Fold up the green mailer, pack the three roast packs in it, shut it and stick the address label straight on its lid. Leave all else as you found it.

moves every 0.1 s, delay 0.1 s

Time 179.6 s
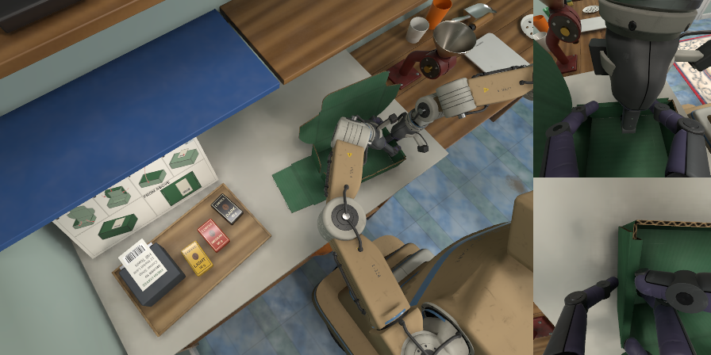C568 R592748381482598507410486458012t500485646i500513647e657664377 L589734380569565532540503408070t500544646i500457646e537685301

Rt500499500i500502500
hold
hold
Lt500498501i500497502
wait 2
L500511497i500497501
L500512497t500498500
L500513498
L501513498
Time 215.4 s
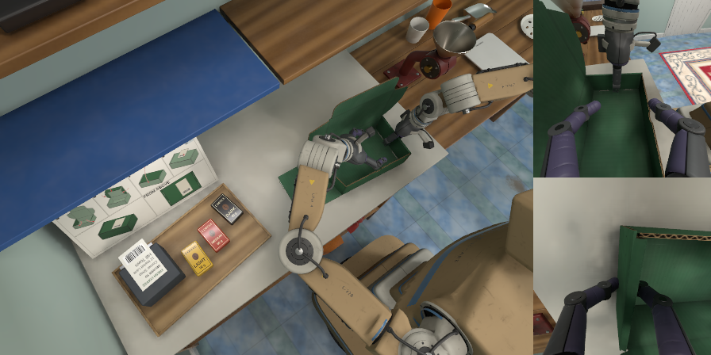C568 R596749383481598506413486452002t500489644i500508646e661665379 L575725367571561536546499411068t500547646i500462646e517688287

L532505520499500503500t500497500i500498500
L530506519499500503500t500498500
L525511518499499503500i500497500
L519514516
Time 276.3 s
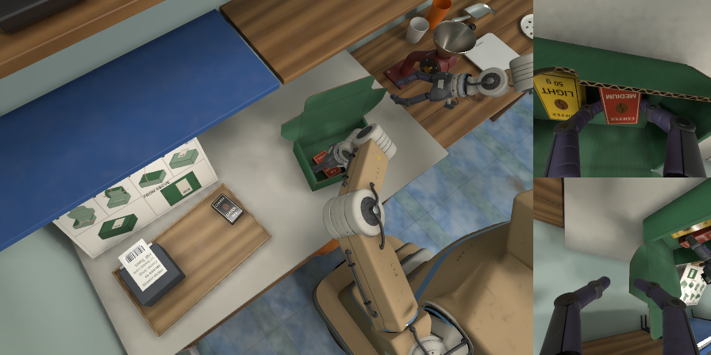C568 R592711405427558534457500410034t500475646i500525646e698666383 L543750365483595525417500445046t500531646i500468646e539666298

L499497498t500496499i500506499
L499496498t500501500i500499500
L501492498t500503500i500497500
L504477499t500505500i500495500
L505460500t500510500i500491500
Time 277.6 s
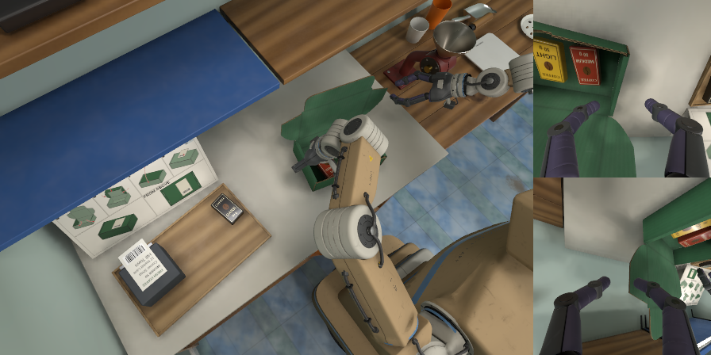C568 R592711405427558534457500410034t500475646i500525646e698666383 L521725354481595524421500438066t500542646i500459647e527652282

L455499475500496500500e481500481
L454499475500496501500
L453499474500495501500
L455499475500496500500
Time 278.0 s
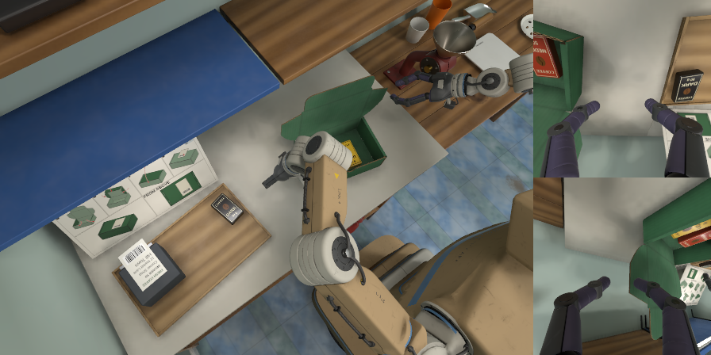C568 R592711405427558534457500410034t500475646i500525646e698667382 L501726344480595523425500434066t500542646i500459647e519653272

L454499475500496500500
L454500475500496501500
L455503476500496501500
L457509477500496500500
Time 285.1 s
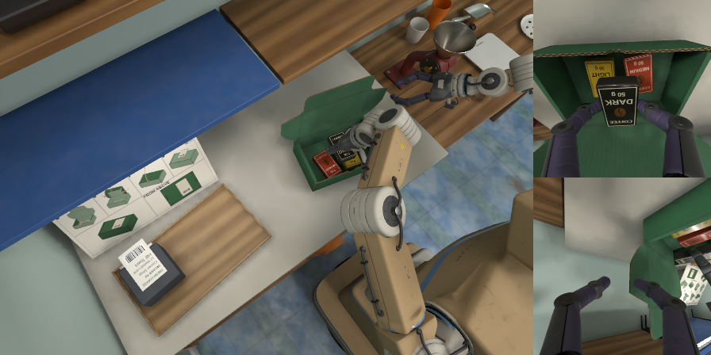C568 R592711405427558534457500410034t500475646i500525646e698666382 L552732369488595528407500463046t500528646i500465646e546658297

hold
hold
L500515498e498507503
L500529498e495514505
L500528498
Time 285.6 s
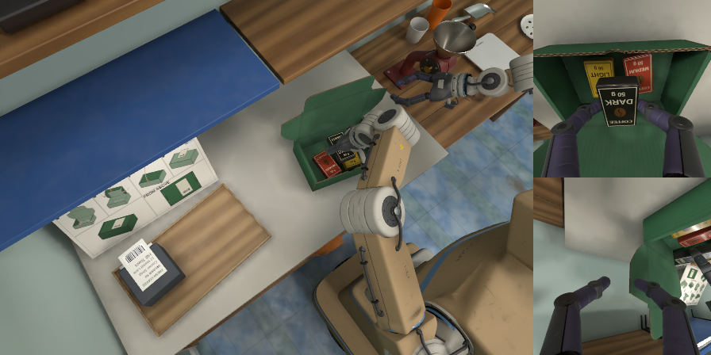C568 R592711405427558534457500410034t500475646i500525646e698666383 L552734369488595528407499463046t500528646i500465646e546659297

L500517498
hold
L500500498
hold
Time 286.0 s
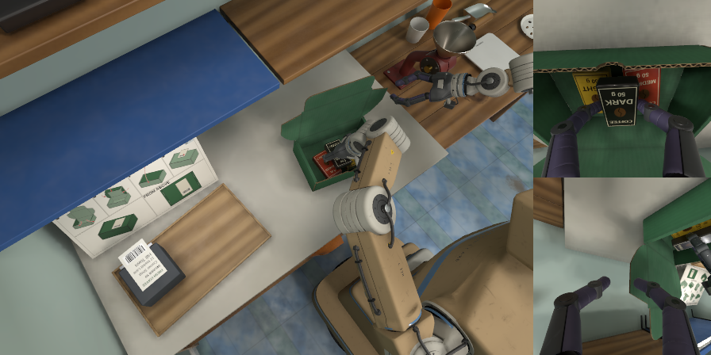C568 R592711405427559534457500410034t500475646i500525646e698666382 L552743369488595528407499463046t500528646i500465646e544663298

hold
L500498498t500488497i500518497
L500495498t500496499i500506499
L500484498t500501500i500499500
L500472498t500503500i500497500
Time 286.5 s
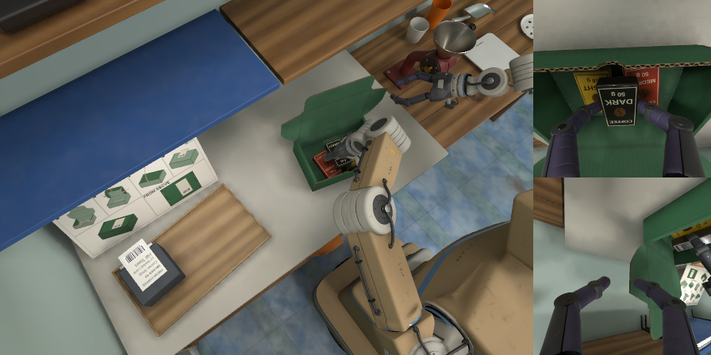C568 R592711405427558534457500410034t500475646i500525646e698666382 L552742369489595528407500463047t500529646i500465646e544663298

L500462498t500505500i500496500
L500461498t500511500i500493500
L500475498t500509500i500496500
Li500500501
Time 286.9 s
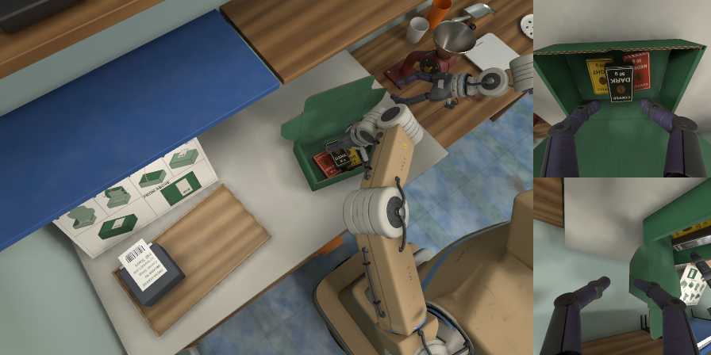C568 R592711405427558534457500410034t500475646i500525646e698666383 L552727369488595528407500463061t500537646i500459646e547656296

Li500502500
hold
L497498497501500500500t500494500i500506500
R499498500500499500500 L479495489505505500500t500488500i500512500
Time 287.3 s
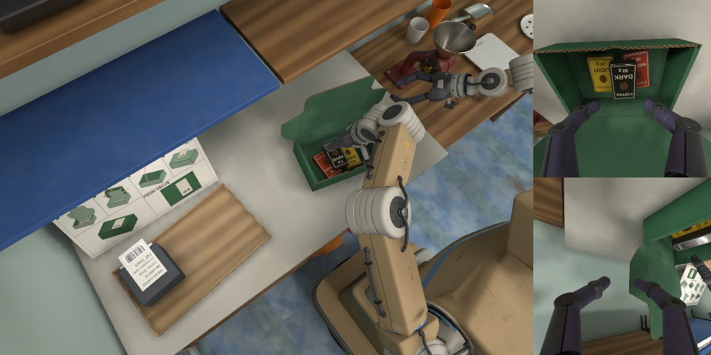C568 R592711405427559534457500410034t500475646i500525646e698666383 L552727369488595528407500463063t500540646i500460647e548655296

R497498502500498500500 L459491481510511500500t500488500i500512500
L450490477512514499500t500499500i500502500e436495453
L450489476512514499500t500495499i500508498
L452489477512514500500t500496500i500505500
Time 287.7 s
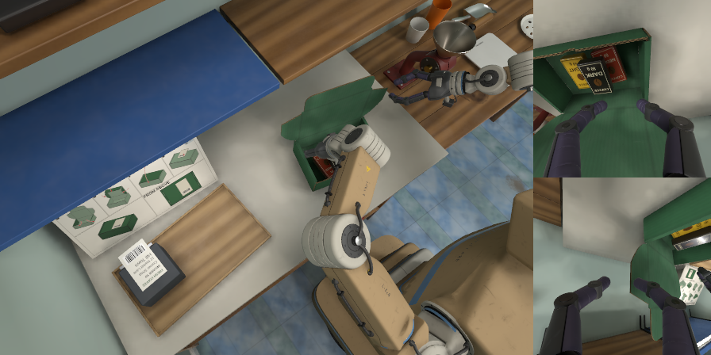C568 R590711405426559533459500409034t500475646i500525646e697667383 L535723362494590543402504479044t500531646i500470647e527653282

L451489478513514500500t500494499i500508498
L449489482513515500500t500490497i500515496
L449488488514517500500t500497500i500504500
L455486502516519499500t500502501i500496502
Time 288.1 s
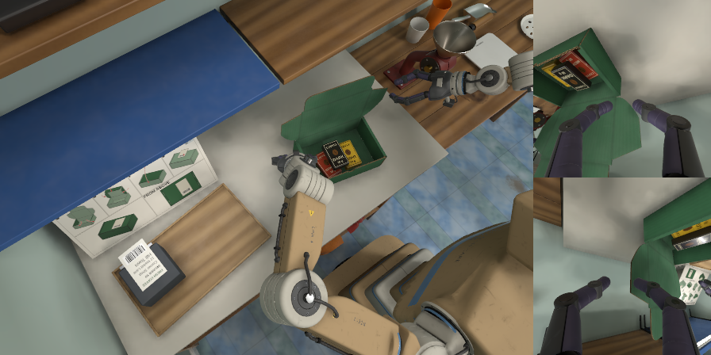C568 R591711405426559533459500409034t500475646i500525646e698667383 L511718355508579561400506505021t500521644i500483644e506660256

L463485516518520500500t500505502
L477486529517519501500
L491488534515516501500
L499492525510510500500
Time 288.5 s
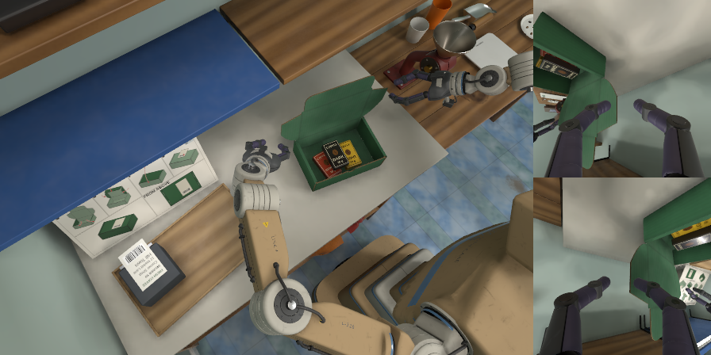C568 R591711405426559533459500409034t500475646i500525646e698667383 L500713364525564572405502531033t500525646i500476647e503666256

L502495510505504500500
hold
L502498499501500500500
hold
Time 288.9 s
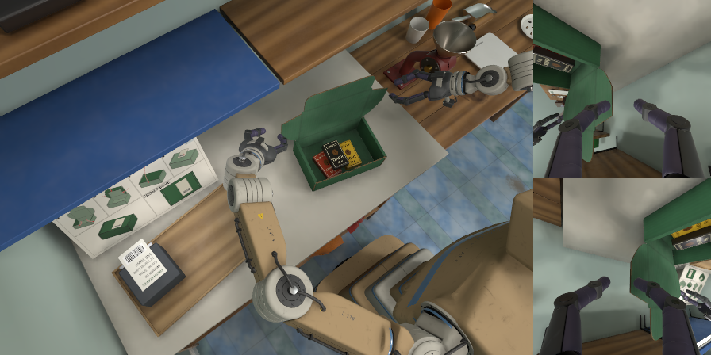C568 R591711405426558533459500409034t500475646i500525646e698667383 L500711369530559575407500538033t500525646i500475647e504669262

L501499500
R498499498 L503499501
R487499493 L515498506
R477499488 L526498511500501500500
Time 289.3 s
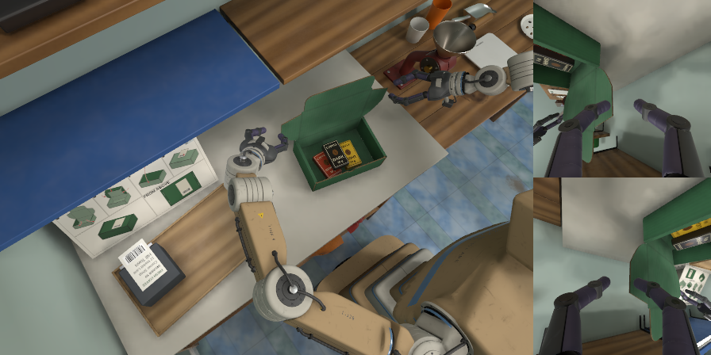C568 R588711404426559533459500409034t500475646i500525646e695666383 L503711370530559575407500538033t500525646i500475647e505669263

R476498489 L526499510
R482498491 L520499506
R490498494 L513499502
R497498497 L506498500
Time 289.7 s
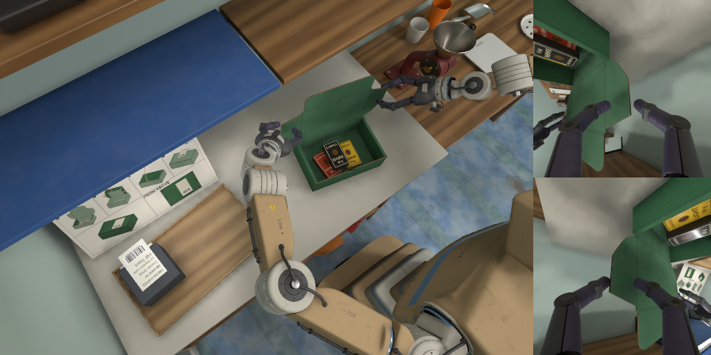C568 R580711401426559533459500409034t500475646i500525646e687665383 L511711374531559574408500538033t500525646i500475647e506669265

hold
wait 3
L501499499
L502499499
Le502499503
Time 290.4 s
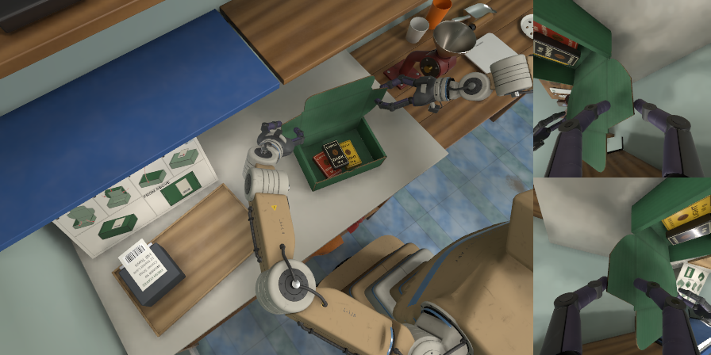C568 R580711401426559533459500409034t500475646i500525646e686665383 L511711374531559574408500538033t500525646i500475647e506669265

hold
hold
hold
Rt500505500i500496500 Lt500495500i500505500
hold
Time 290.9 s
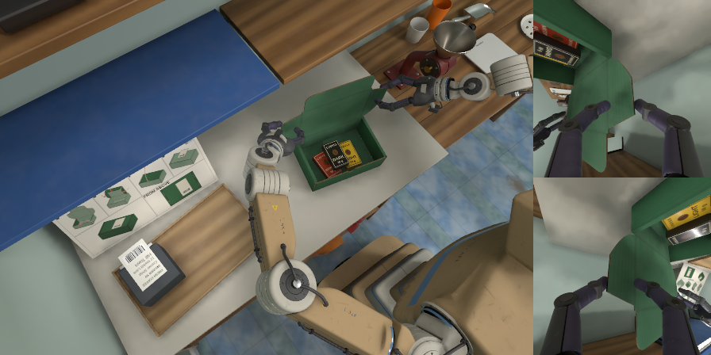C568 R580711401426559533459500409033t500475646i500525646e686665383 L512711374531559574408500538033t500525646i500475647e506668265

Rt500506500i500496500 Li500505500
Rt500506500i500496500 Lt500495500i500505500
Rt500506500i500496501 Li500505500
Rt500506500i500496501 Lt500496500i500505500
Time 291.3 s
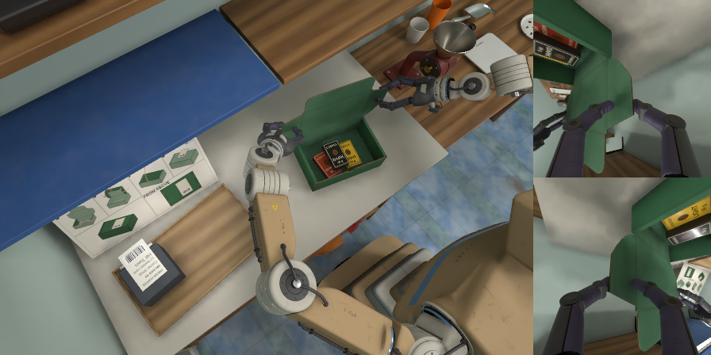C568 R580711401426559533459500409020t500483646i500519647e686665383 L512711374531559574408500538019t500518646i500482647e506668265

Rt500506500i500495500 Lt500495500i500505500
Rt500503500i500494500 Li500505500
Rt500499500i500494500 Lt500495500i500505500
Rt500506498i500492497 Lt500496498i500508497
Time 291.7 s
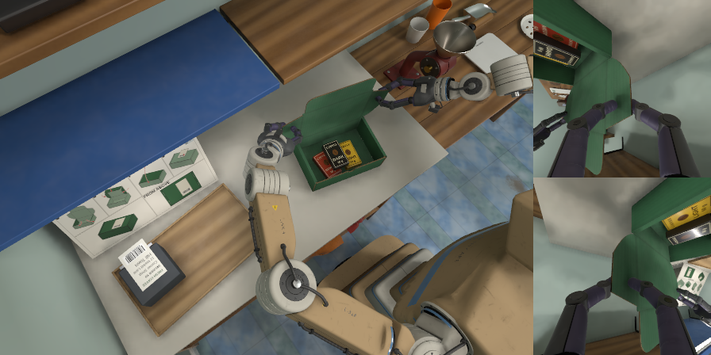C568 R580711401426559533459500409012t500486647i500515648e687665383 L512711374531559574408500538011t500514646i500486647e506668265

Rt500517493i500479490 Lt500487493i500521489
Rt500525487i500469481 Lt500479488i500533480
Rt500523487i500468480 Lt500479488i500532480
R501499498t500521488i500467480 L501498498t500479489i500530482
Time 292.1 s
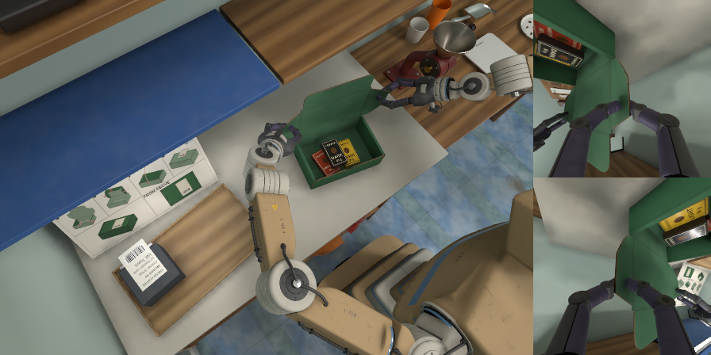C568 R580711401426558533459500409000t500494644i500510645e686665383 L512711374532559574408500539000t500509643i500492644e506669265

R502499497 L501498497
R503498496501503500500 L501498495500497500500t500481490
R503498494501506500500 L502498494500495500500i500530481
R502498491500509499500 L504498492500492500500
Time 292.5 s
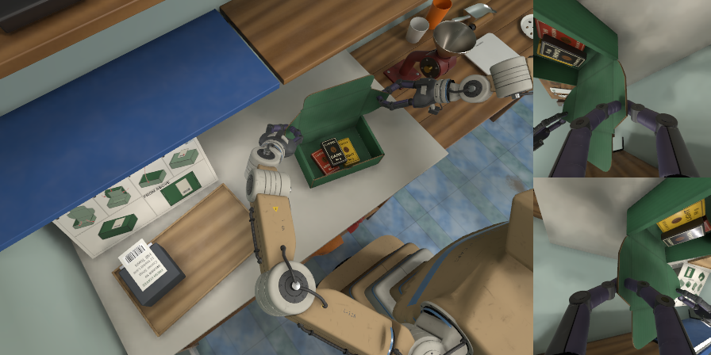C568 R580711400426558535457500410000t500494644i500510645e686665383 L513711373530559575407501537000t500507643i500492645e505668264

R501499488500511499500 L507498490500489500500
R500499486500512500500e475483491 L510498489500487501500
R498498484500512500500 L513498490501488501500
R495498484500511500500 L515498492501489500500
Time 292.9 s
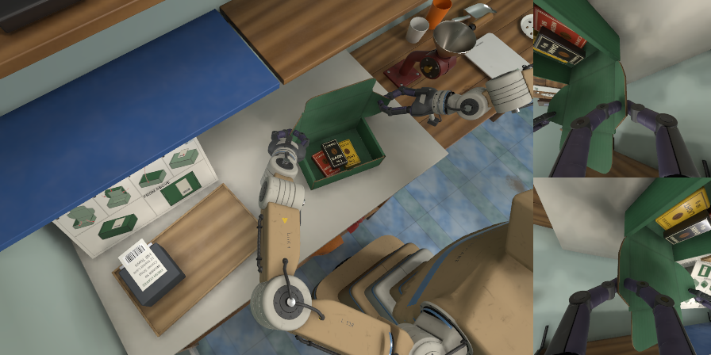C568 R580711394434559547442500418000t500494644i500508645e676657379 L516711369516559579402500520000t500508644i500493644e503667257

R492499485500510500500 L517498495500490500500
R489498487500509500500 L518498498500491500500e506491508
R488498488500509500500 L519498500500492500500
R490499488500507500500 L517499501500494500500
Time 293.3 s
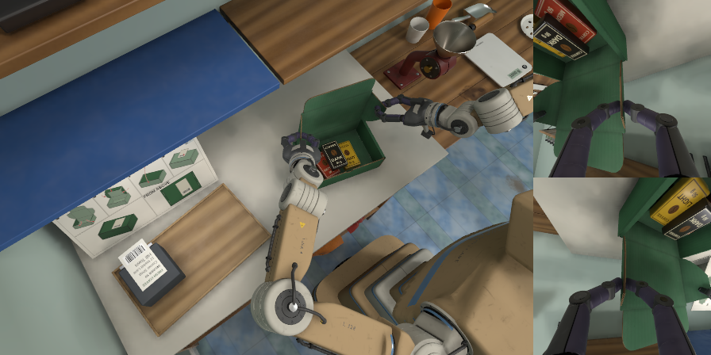C568 R576711390441559556431500428000t500495643i500508645e662652373 L522711368504559581400500506000t500507643i500494644e504664257

R491500488500505500500e476492484 L515500499500495500500
R495503487500503500500e483490484 L514502495
R500506483e488490485 L514505489
R504510480500497500500e493492489 L514510485499503500500
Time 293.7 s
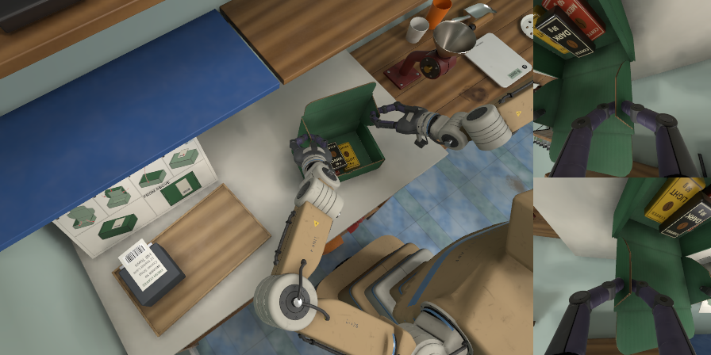C568 R575713385445558560427500432000t500496643i500509645e654647366 L526713365500559581400500500000t500506643i500493645e505664258

R505515480500495500500t500517491i500469479e495497495 L513514483499505500500i500530480
R507519480499493500500 L511518482499508500500
R507523481498491499500 L510522483499510499500
R507525485499490499500 L509524486499511499500
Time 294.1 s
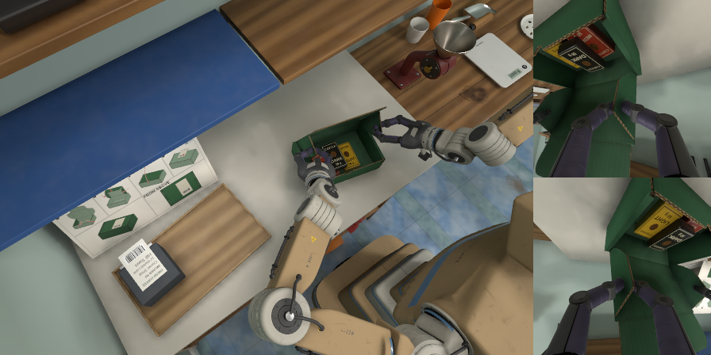C568 R577718377440557556432500427000t500496643i500509646e653646364 L529719358505558581400499507000t500506642i500492646e502667254

R507526488499490499500 L507524489499511500500t500484492i500532478
R505525490499489499500 L506523492499512500500
R504523493499490499500e512527524 L505521493500512500500
R503519495499492500500 L505517495500509500500
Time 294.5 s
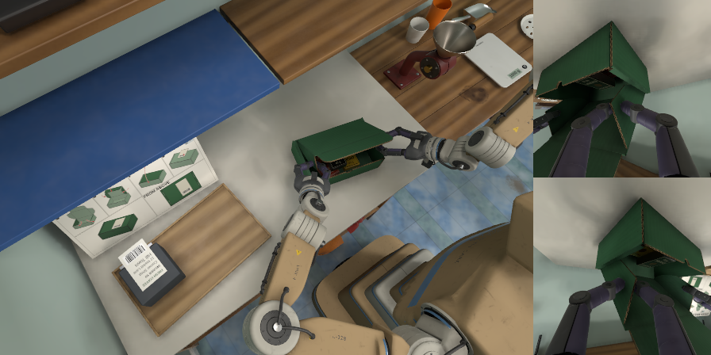C568 R580729373433558546444501417000t500496643i500510646e656655372 L530730353517559579402499522000t500506642i500491646e498676247

R501515496499493500500t500516492i500467477 L505513497499507500500
R500510497 L505507499i500534476
R500506497 L505503500499504499500
R500502497498498499500
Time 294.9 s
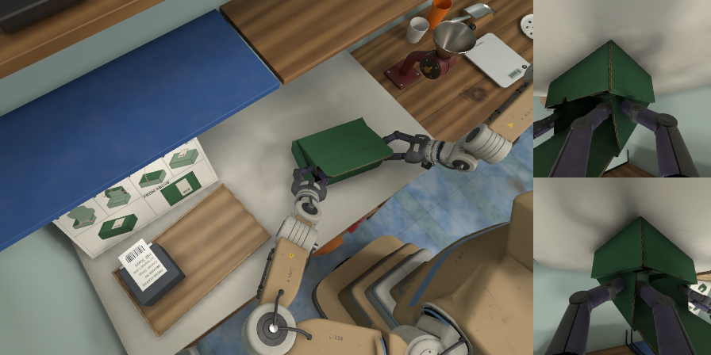C568 R580733372430557543448501415000t500496642i500511646e658660376 L530734352521559578403499526000t500506642i500491646e498679246

Lt500485493i500534476
Rt500515493i500465476
hold
Rt500511495i500472483 Lt500489495i500527483
Rt500504498i500490495 L504498500t500496498i500510495
R501501497t500499500i500501500 L504498499t500501500i500499500
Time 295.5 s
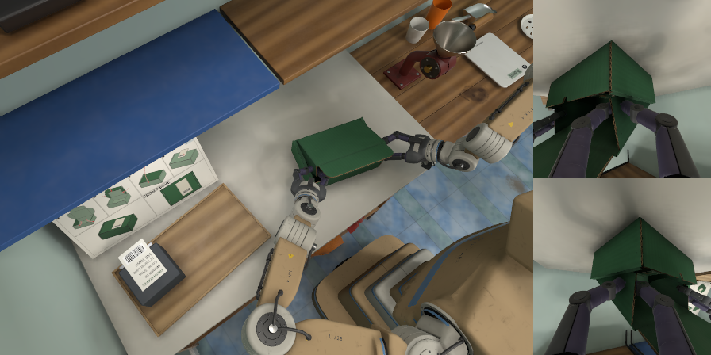C568 R580733372431558543448500415000t500496643i500511647e658660376 L530734352521559578404500526000t500506642i500491647e498679246

R503499496t500497500i500503500 L502497497500502500500t500503500i500497500
R507497495t500495501i500505500 L500495495t500505501i500495500
R512494494t500479502i500517499 L497492491t500511502i500490499
R516491497498500500500t500467502i500530498 L495490488498500498500t500512503i500492500
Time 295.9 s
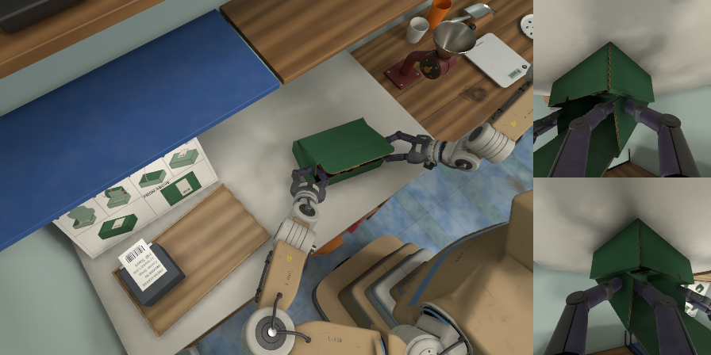C568 R583732371430559541449500414013t500488644i500517647e660658376 L530733350523559578404500528010t500513644i500486647e497678243

R521490508488499500500t500464502i500532500e555503517 L493489490492496489500t500506502i500495500e501490495
R525490519476498500500i500522500 L494489494485491478500
R522489528470497502500i500510500 L495489497480489473500
R514489533469496502500 L493489496479488471500
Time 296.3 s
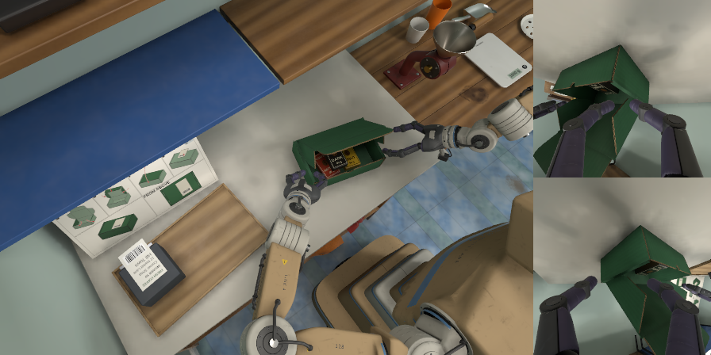C568 R591729376430567526449480416077t500453646i500546647e680661381 L527729347530564571405525517021t500519645i500481646e498675242

R496492537470496502500 L491490495479488471500
R480496543469496502500 L490490495479487470500t500501500
R466500542472497502500 L491490495480487471500
R459502534476498502500 L493490495481488472500
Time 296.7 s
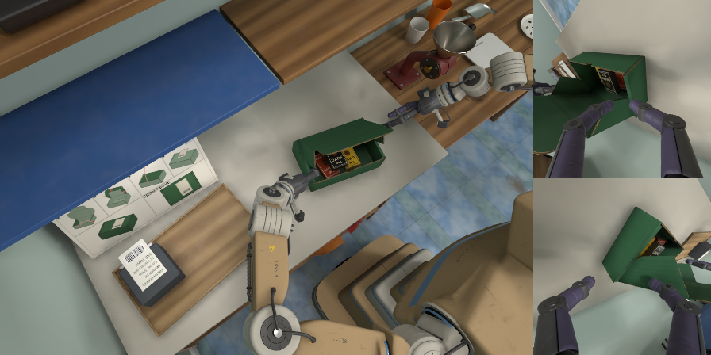C568 R584728394428568487455440434080t500452646i500548646e689674386 L523724344549567556429568481022t500519645i500481646e499674248

R453502514484499501500 L494488495481489472500
R446502494493500501500 L496487495480489471500
R443502482e443504488 L498483495480488471500
R446503478 L502480495480488471500
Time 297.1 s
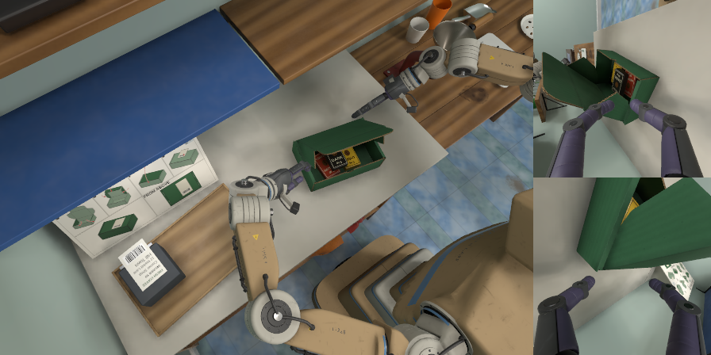C568 R565729396428565475457430444080t500452646i500548646e670677385 L521720343565558548463580453022t500520645i500481646e500675252

R464501484501501501500 L510470497480488472500
L518460498480489472500
R500498498 L526455500482489473500e499506499
R502498499 L530455501482489474500
